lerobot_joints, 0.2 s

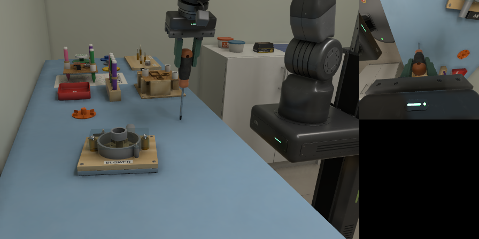R joints -20 18 101 -16 66 116, 444 16 992, 1 -26 -96, 100 3 0, 32. Torso joints 409. Base. Camera 682 799 1172, -26 -89 -38, -96 27 3
{"j1.pos": -20.2, "j2.pos": 18.3, "j3.pos": 101.2, "j4.pos": -15.7, "j5.pos": 66.4, "j6.pos": 115.7, "grip.pos": 29, "t1.pos": 409.3, "forward.pos": 0.0, "left.pos": 0.0, "turn_left.pos": 0.0}

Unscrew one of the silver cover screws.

{"j1.pos": -16.9, "j2.pos": 17.3, "j3.pos": 100.7, "j4.pos": -9.3, "j5.pos": 64.2, "j6.pos": 109.6, "grip.pos": 23, "t1.pos": 408.9, "forward.pos": 0.0, "left.pos": 0.2, "turn_left.pos": 0.0}
